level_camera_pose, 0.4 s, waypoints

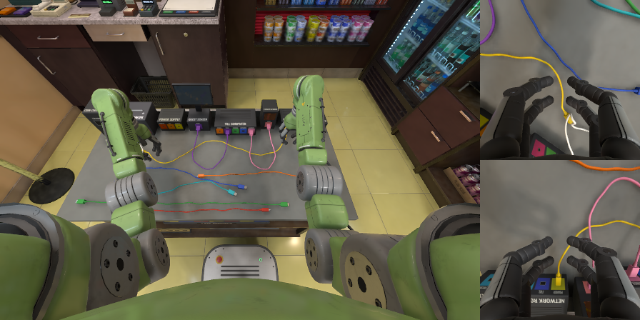R 222 605 486, 0 100 -2, -100 0 -5, 21, tips 18 -18 147, 18 19 147, -18 19 147, -18 -18 147. L -378 614 413, 9 99 -11, -74 0 -67, 21, tips 19 19 147, 18 -18 146, -18 -18 147, -18 18 146. Base. Head 0 58. Camera 673, 0 85 53, 100 0 0
R555651372500600498400500495021t500500500i500500500m500500500r500500500 L405653353509599489426500433021t500500500i500500500m500500500r500500500 B500500500 E500500

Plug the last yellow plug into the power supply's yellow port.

R555651372500600498400500495022m500501500 L405664353511599491437501422021 E499500
